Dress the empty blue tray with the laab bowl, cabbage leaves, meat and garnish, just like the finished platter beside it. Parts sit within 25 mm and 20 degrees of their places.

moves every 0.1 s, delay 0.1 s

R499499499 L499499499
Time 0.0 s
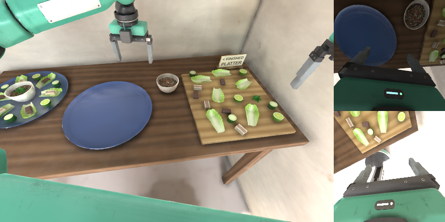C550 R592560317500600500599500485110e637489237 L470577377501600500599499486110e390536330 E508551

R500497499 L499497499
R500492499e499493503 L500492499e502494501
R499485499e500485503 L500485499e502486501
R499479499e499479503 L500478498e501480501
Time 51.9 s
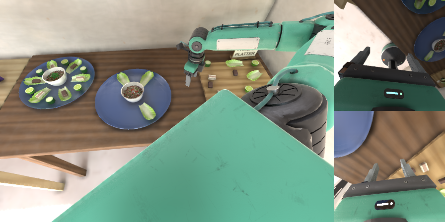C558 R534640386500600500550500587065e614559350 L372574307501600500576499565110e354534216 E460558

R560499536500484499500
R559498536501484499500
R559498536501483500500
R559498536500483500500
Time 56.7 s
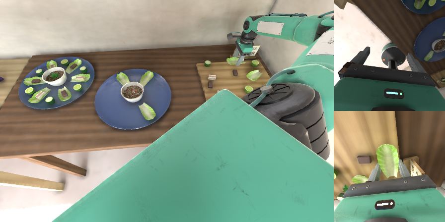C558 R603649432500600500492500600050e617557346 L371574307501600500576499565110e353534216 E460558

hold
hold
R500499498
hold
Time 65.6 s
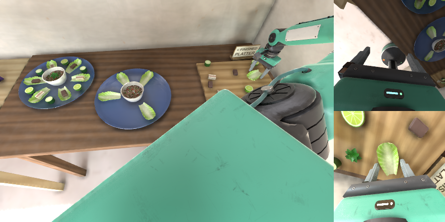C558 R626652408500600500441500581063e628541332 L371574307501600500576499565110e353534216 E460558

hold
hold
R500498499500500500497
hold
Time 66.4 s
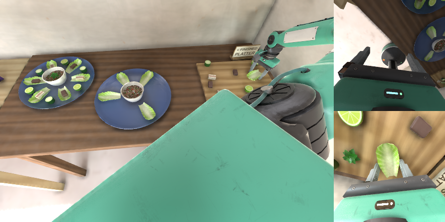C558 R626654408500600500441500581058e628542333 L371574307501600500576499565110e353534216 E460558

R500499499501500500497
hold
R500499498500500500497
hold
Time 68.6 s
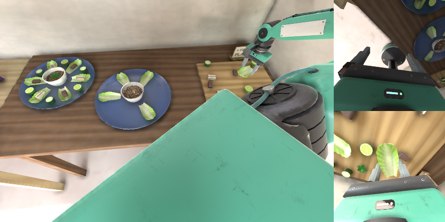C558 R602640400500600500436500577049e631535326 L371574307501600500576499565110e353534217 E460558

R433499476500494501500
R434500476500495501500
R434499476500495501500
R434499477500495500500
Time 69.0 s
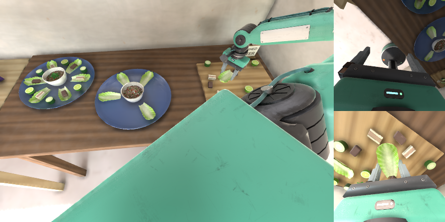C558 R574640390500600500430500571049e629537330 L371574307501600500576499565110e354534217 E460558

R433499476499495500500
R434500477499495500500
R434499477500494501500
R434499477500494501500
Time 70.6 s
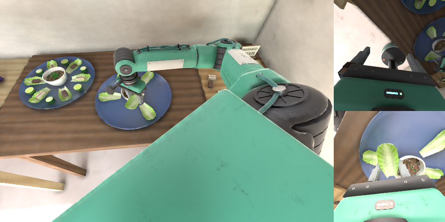C558 R461640352500600500411500546049e552591369 L372574307501600500576499565110e354534216 E460558

R463528487500497500500
R481534493500498501500
R496532498
R503525500
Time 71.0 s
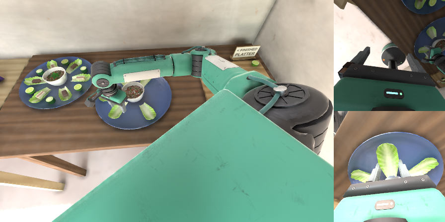C558 R444650346501600500409501542049e535597366 L372574307501600500576499565110e355534216 E460558

R503516501
R501507501
hold
R501500499
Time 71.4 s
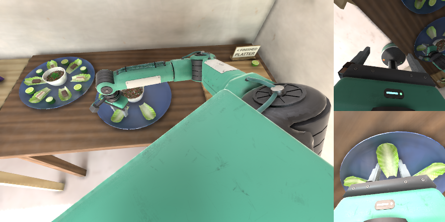C558 R444657346500600500409500542049e536600365 L372574307501600500576499565110e354534216 E460558

hold
R501500499500500500513
hold
hold
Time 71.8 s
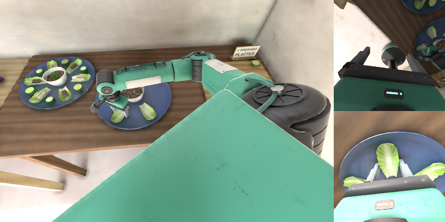C558 R444658346500600500409500542062e536600365 L372574307501600500576499565110e354534216 E460558

hold
R501497500
R501486500
R503473500
R514461500
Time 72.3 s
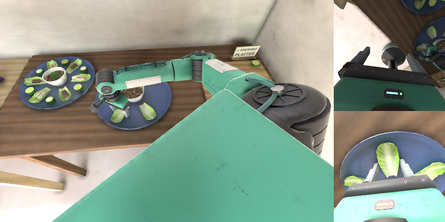C558 R444656346500600500409500542062e536600365 L372574307501600500576499565110e354534216 E460558

R529458500500500500503
R548469502
R562485503
R568496503500499499500
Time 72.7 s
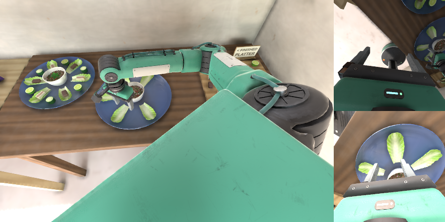C558 R456641346500600500409500542065e546593369 L372574307501600500576499565110e354534216 E460558

R569499503
R569500503
R568500503500499500500
R567500503
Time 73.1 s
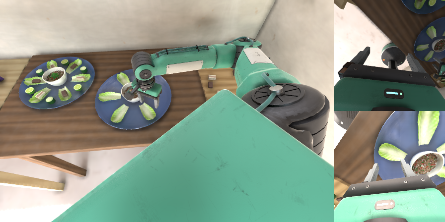C558 R484640348500600500409500541065e575586367 L372574307501600500576499565110e354534216 E460558

R567499503500499499500
R567499502500499499500
R567499502
R567499503500499500500
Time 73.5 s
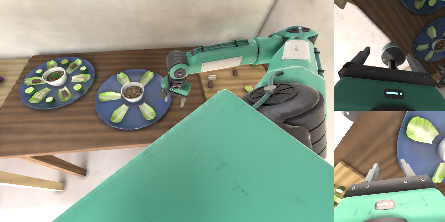C558 R512640350500600500408500540065e605571356 L372574307501600500576499565110e354534216 E460558

R567499503
R567499503500499499500e538443455
R567499502e529445454
R567498503500499500500e521450453
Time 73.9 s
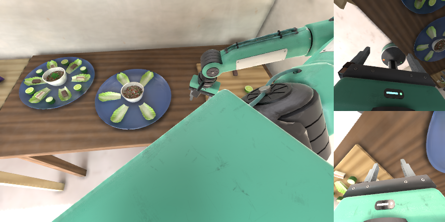C558 R541640352500600500408500538065e625545338 L372574307501600500576499565110e354534217 E460558

R567498503
R567498503500499500500
R567499503
R567499503500499499500e503471468
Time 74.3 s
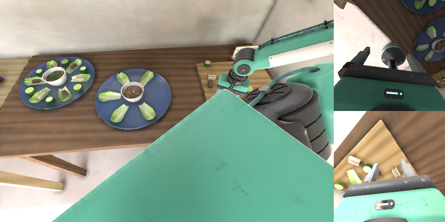C558 R570639353500600500407500537065e632524318 L371574307501600500576499565110e354534217 E460558

R566500503e503479471
R564502502501499500500
R560505502
R550509502500499499500
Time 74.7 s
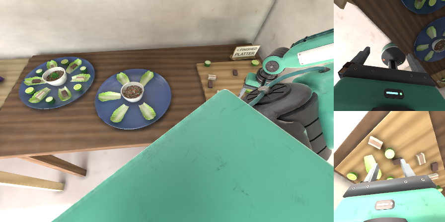C558 R598640355499600500407499536065e633514305 L371574307501600500576499565110e354534217 E460558

R536513501
R521515500
R509512500
R503506499
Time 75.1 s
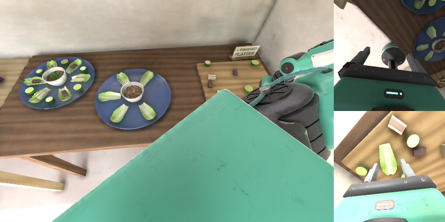C558 R614646356500600500407500536065e633515304 L371574307501600500576499565110e353534217 E460558

hold
hold
R499499499
R499501499
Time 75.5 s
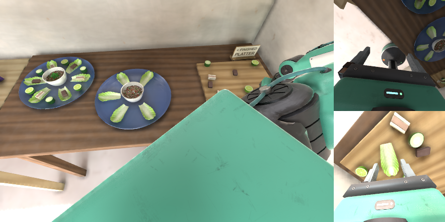C558 R615647356500600500407500536065e634516305 L371574307501600500576499565110e353534217 E460558

R500508498
R501514497
R501515497
R500511498
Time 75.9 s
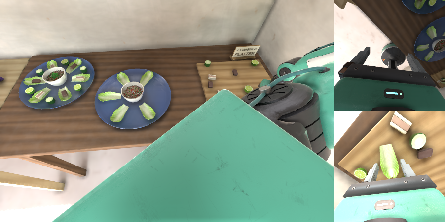C558 R615651356500600500406500535065e634518308 L371574307501600500576499565110e353534217 E460558

R500505499
hold
hold
R499499498500500500497
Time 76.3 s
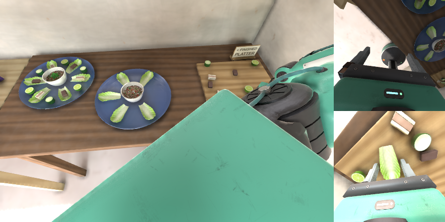C558 R615654355500600500407500536065e633519310 L371574307501600500576499565110e353534217 E460558

hold
R500499499500500500497
hold
R500499499501500500497
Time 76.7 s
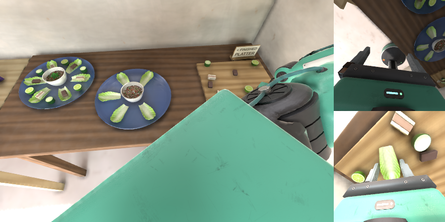C558 R615654355500600500407500536060e633519310 L371574307501600500576499565110e353534217 E460558

hold
R500499498500500500497
hold
R500499499500500500497
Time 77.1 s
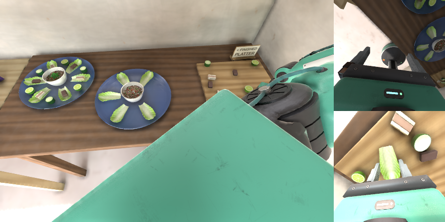C558 R615654355500600500407500536054e633519310 L371574307501600500576499565110e353534217 E460558

hold
R500499499500500500497
hold
R500497499
R500488499
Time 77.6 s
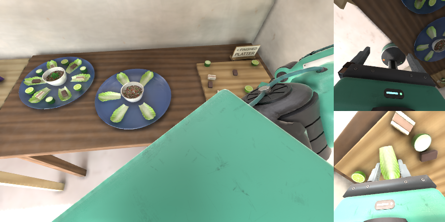C558 R615654355500600500407500535050e633519310 L371574307501600500576499565110e353534217 E460558

R500479499500500500497e502491485
R500477498
R500482498
R500489499
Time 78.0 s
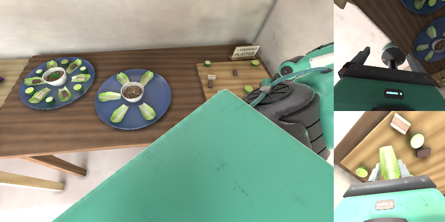C558 R615647355500600500407500536049e634516305 L371574307501600500576499565110e353534217 E460558

hold
R500499499
hold
hold
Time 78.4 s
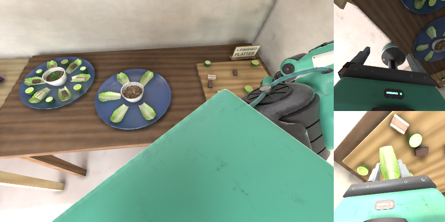C558 R615645355500600500407500535049e634515303 L371574307501600500576499565110e353534217 E460558

hold
R501499498
hold
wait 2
R488495501501504500500
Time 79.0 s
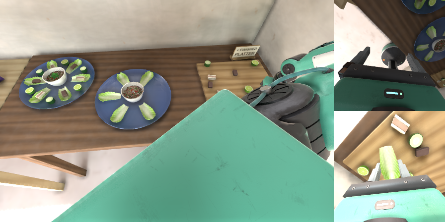C558 R615645355500600500407500536049e634515303 L371574307501600500576499565110e353534217 E460558

R473490503501508500500
R455487506500511500500
R442487508500514501500
R435491509500516501500e498516524
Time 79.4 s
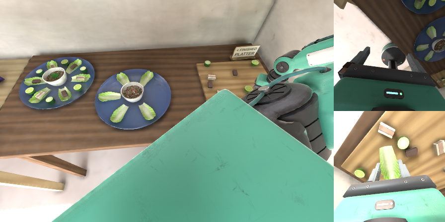C558 R604642357500600500411500545049e632514306 L371574307501600500576499565110e353534217 E460558

R433494510500517500500e499526529
R432497510500518500500e497534535
R432499510500517501500
R432499510500517501500
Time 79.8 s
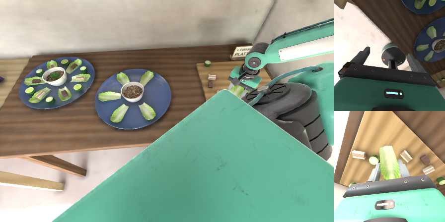C558 R577639361501600500424501565049e632523318 L371574307501600500576499565110e354534217 E460558

R431499510500517500500
R431499510500517500500
R432500510500517501500
R433499510500517501500
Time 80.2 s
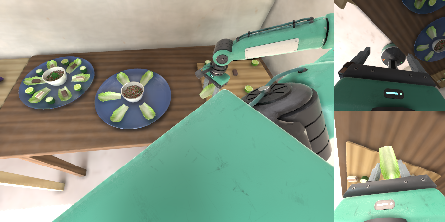C558 R547639366501600500442501582049e625543336 L372574307501600500576499565110e354534217 E460558

R432499510501517500500
R432499510501517500500e450552540
R432499510500517501500e444545536
R432500510500517501500e440541532
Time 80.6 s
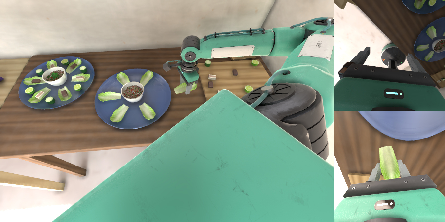C558 R518640371501600500464500593049e608567354 L372574307501600500576499565110e354534216 E460558

R435504509500516500500e438537527
R448515507500513500500
R463527505501510500500
R483533502
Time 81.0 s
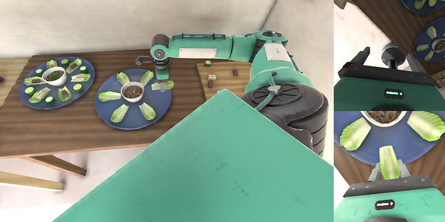C558 R492643375501600499486501599049e585582365 L372574307501600500576499565110e354534216 E460558

R496532500
R502524499500500501500
R501515499
R500507499
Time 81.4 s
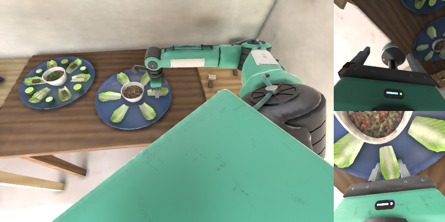C558 R487656376501600500491500600049e579588365 L372574307501600500576499565110e354534216 E460558

hold
hold
hold
R501499499
hold
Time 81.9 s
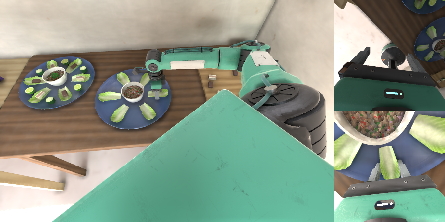C558 R487658376500600500491500600049e579589364 L372574307501600500576499565110e354534216 E460558

hold
R501499500
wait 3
R500499499500500500513
hold
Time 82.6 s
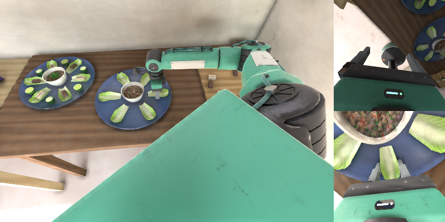C558 R487658376500600500491500600049e579589364 L372574307501600500576499565110e354534216 E460558

hold
hold
R500492499
R500481499
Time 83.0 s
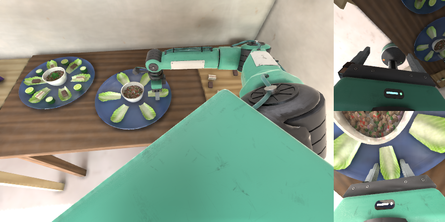C558 R487658376500600500491500600062e579589364 L372574307501600500576499565110e354534216 E460558

R507468498
R520457498
R537461497500500500497
R553477496500501500500
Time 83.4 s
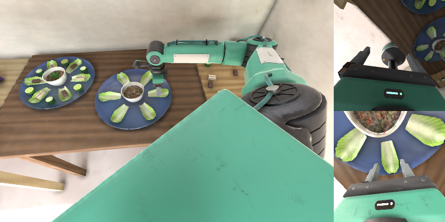C558 R491646376500600500491500600062e584584364 L372574307501600500576499565110e354534216 E460558

R563491496500502500497
R567497496500503500500
R566499496500504500497
R565499496500504500500
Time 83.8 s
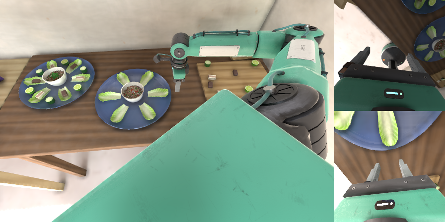C558 R516640375500600500494500600056e606569355 L372574307501600500576499565110e354534216 E460558

R565499496500504499500
R566499496500504499500
R564500496500504500500e526455464
R561503496500504500500e518461468
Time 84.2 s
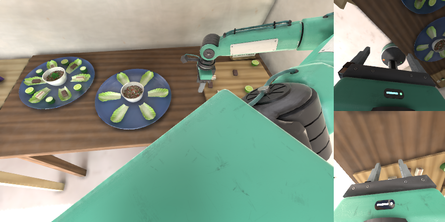C558 R544640374500600500500500600053e623547340 L372574307501600500576499565110e354534217 E460558

R553507496500503500500e512470475
R542512497500503499500
R527514498
R514514498
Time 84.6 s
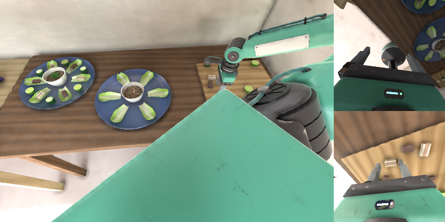C558 R566643373500600500505500600053e629534329 L371574307501600500576499565110e353534217 E460558

R506509498
R502504499
R500500499
hold
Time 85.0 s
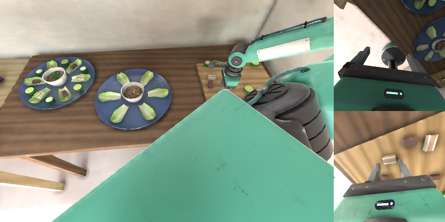C558 R570648372500600500505500600053e629534329 L371574307501600500576499565110e354534217 E460558

hold
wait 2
R499498499
hold
R499499499
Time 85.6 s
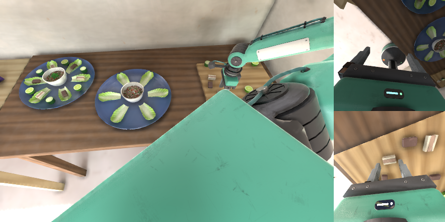C558 R570648373500600500505500600053e629534329 L371574307501600500576499565110e354534217 E460558

hold
hold
R499508499
R498516500
R498517500
